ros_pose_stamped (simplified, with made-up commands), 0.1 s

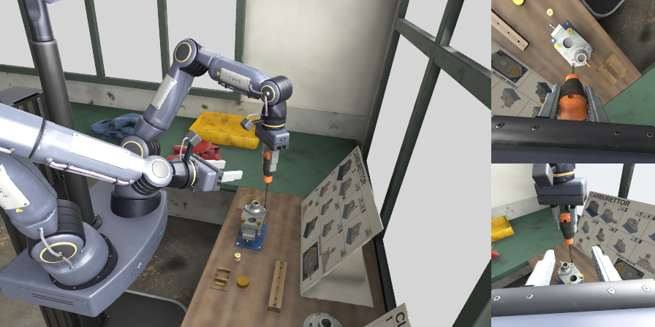R 400 22 313, 55 78 -30, 82 -57 0, 54. L 485 176 258, 0 0 -100, -62 78 0, 33. Base. Camera 564 -691 757, -14 85 -50, 98 20 5
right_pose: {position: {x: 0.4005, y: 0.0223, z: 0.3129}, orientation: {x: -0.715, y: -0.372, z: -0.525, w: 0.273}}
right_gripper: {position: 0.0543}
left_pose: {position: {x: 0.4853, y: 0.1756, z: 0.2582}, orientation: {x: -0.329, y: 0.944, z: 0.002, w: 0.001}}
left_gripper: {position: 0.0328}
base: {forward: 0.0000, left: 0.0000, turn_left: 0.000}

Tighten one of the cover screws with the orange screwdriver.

right_pose: {position: {x: 0.4003, y: 0.0223, z: 0.3130}, orientation: {x: -0.715, y: -0.373, z: -0.525, w: 0.273}}
left_pose: {position: {x: 0.4863, y: 0.1746, z: 0.2584}, orientation: {x: -0.556, y: 0.831, z: 0.002, w: 0.000}}
left_gripper: {position: 0.0000}
